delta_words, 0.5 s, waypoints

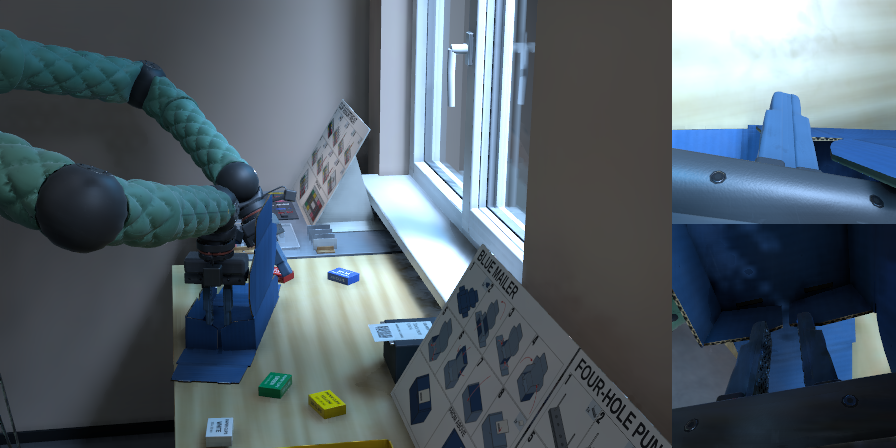R -218 731 1767, 0 100 0, 100 0 -9, 22. L -106 731 2026, 48 83 -29, -23 -20 -95, 0. Base. Camera 798, 0 30 95, 100 0 0

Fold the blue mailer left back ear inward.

R down 10 near 1 tipaway 0 close 1 L left 63 down 21 near 16 tipaway 4 ccw 2 tipleft 8 open 1 B500500500
